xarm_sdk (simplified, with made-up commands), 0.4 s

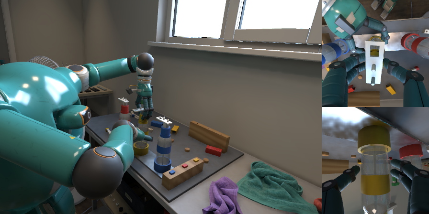R 354 187 97, 16 83 -53, -98 19 0, 64, tips 0 -41 145, 12 40 146, -12 40 146. L 356 195 207, 2 -1 -100, -62 79 -2, 26, tips 0 22 144, 12 -21 146, -12 -23 147. Base. Camera 469 -603 510, -4 95 -31, 99 7 8
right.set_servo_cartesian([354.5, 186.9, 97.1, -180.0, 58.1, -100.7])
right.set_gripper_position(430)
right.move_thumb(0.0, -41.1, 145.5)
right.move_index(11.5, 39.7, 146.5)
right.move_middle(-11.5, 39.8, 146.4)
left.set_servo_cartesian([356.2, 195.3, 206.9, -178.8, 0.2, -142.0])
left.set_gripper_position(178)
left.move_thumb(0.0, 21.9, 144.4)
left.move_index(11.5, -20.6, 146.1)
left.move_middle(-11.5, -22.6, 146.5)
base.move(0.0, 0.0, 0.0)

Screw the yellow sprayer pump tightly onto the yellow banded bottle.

right.set_servo_cartesian([355.2, 187.0, 96.7, -180.0, 58.1, -100.7])
right.set_gripper_position(432)
right.move_thumb(0.0, -41.3, 146.1)
right.move_index(11.5, 40.4, 146.5)
right.move_middle(-11.5, 40.4, 146.5)
left.set_servo_cartesian([356.2, 195.8, 209.1, -179.3, -0.1, -134.7])
left.set_gripper_position(78)
left.move_thumb(0.0, -4.8, 132.1)
left.move_index(11.5, -0.1, 138.7)
left.move_middle(-11.5, 2.5, 137.1)
base.move(0.0, -0.1, 0.0)
